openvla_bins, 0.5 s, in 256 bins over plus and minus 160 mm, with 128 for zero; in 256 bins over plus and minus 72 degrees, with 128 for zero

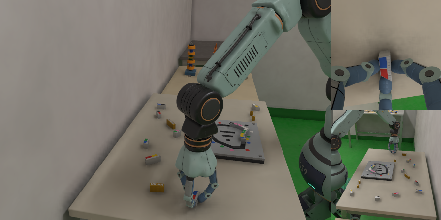R 71 215 661, 0 91 41, 59 33 -74, 16, tips 0 -17 146, 14 8 147, -14 7 146. Base. Camera 484, 0 -92 -40

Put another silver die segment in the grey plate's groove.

129 113 123 128 128 128 0 128 131 126 124 125 125 133 126 125 128 128 128
